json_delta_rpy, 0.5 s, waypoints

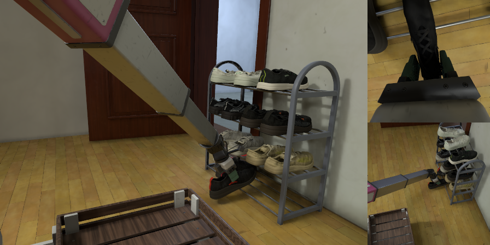R 816 596 128, 49 -6 -87, -3 -100 5, 47. Camera 129 -319 640, 42 88 -23, 90 -43 1

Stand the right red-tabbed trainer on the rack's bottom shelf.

{"arm": {"position": {"x": 10.3, "y": 0.1, "z": -3.1}, "rotation": {"roll": 0.0, "pitch": 0.0, "yaw": 0.4}, "grip": 0.41}}
